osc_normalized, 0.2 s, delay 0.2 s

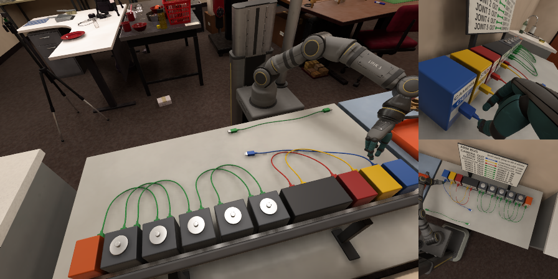R 605 140 76, 41 3 -91, 9 -100 1, 7, tips 8 27 103, 13 54 105, 6 38 53. Base. Camera 886 -418 611, -68 8 -72, 21 97 -9

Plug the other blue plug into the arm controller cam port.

[-0.168, 0.056, 0.007, -0.111, 0.197, 0.311, 0.64, 0.010, -0.001, 0.005, 0.000, 0.000, 0.000, -0.006, -0.003, 0.026, 0.000, 0.000, 0.000]
